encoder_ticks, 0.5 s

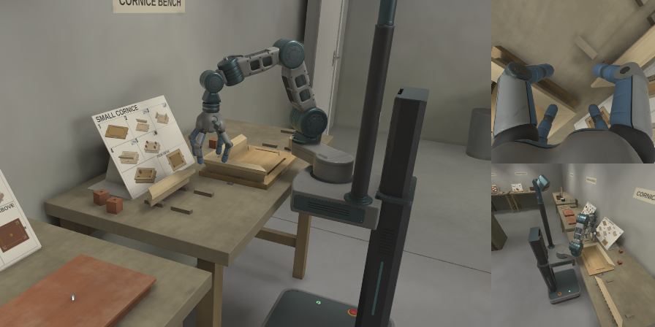R joints 36 -80 16 100 0 64 48, 470 161 121, 0 0 -100, 100 -8 0, 98, tips 0 -58 157, 59 0 157, 0 59 157, -59 0 157. Torso joints 574. Base. Camera -207 1495 642, 35 -87 -34, -92 -39 5
2462,1143,2231,3189,2045,2774,2596,98,0,-58,157,59,0,157,0,59,157,-59,0,157,574,0,0,2048

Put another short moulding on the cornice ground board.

2302,1279,2387,2961,2042,2841,2183,98,0,-58,157,59,0,157,0,59,157,-59,0,157,574,0,0,2048
